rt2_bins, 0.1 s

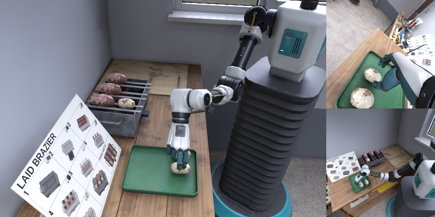R 621 -144 877, 0 -1 -100, 83 56 0, 52, tips 15 13 124, 24 80 125, 6 80 125, -10 41 66, -21 39 59. Base. Camera 1204 199 1561, -66 -49 -57, -62 79 3

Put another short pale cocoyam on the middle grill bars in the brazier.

0 128 128 128 128 128 128 115 128 128 128 128 128 128 128 128 128 128 128 128 128 128 128 128 128 128
